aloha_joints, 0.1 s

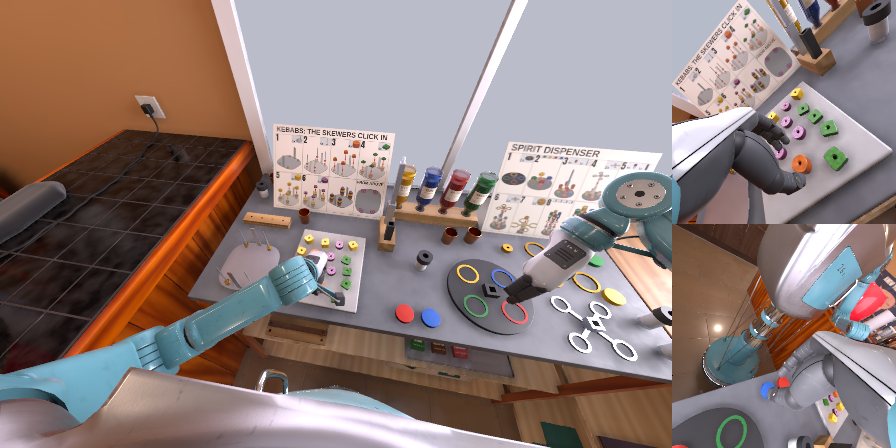R joints 42 59 -35 100 106 -105 -90, 347 -313 202, 0 0 -100, -59 81 0, 10, tips 15 29 124, 16 65 125, 6 44 74. L joints 18 23 -50 119 -3 -87 54, 388 99 64, 0 0 -100, -100 0 0, 49, tips 15 -15 124, 21 -79 126, 4 -79 125. Torso joints 427. Base. Head 9 49. Camera 111 12 621, 65 10 -75, 15 -99 0
[0.318, 0.408, -0.881, 2.070, -0.048, -1.526, 0.948, 0.51, 0.015, -0.015, 0.124, 0.021, -0.079, 0.126, 0.004, -0.079, 0.125, 0.737, 1.026, -0.613, 1.751, 1.845, -1.831, -1.568, 0.11, 0.015, 0.029, 0.124, 0.016, 0.065, 0.125, 0.006, 0.044, 0.074, 0.427, 0.000, 0.000, 0.000, 0.149, 0.849]

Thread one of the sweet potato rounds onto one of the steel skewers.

[0.310, 0.409, -0.884, 2.052, -0.056, -1.503, 0.953, 0.44, 0.015, -0.021, 0.124, 0.021, -0.073, 0.126, 0.004, -0.074, 0.125, 0.737, 1.026, -0.613, 1.751, 1.844, -1.831, -1.568, 0.11, 0.014, 0.029, 0.125, 0.015, 0.065, 0.126, 0.006, 0.044, 0.074, 0.427, 0.000, 0.000, 0.000, 0.151, 0.850]
